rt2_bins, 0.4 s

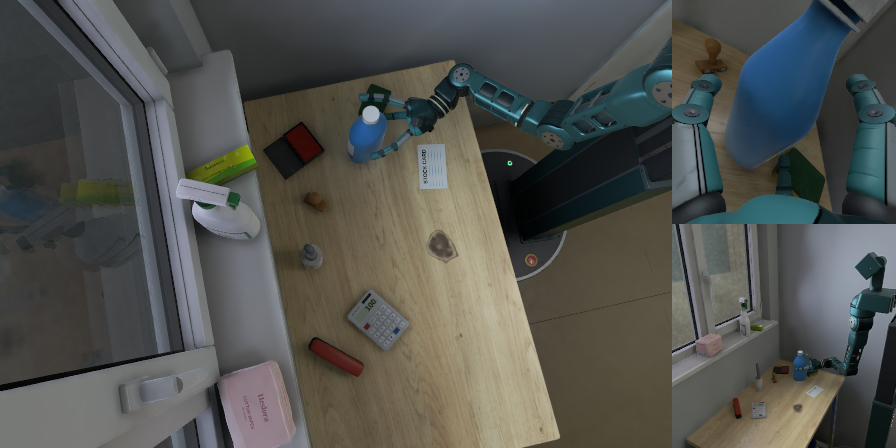R 521 -172 129, 95 -8 -31, -8 -100 0, 148, tips 0 -85 152, 73 42 153, -73 42 153. Camera 698 298 1392, -3 -18 -98, -99 15 1

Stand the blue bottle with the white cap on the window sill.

0 130 127 127 128 129 128 0 128 130 128 125 127 128 132 125 129
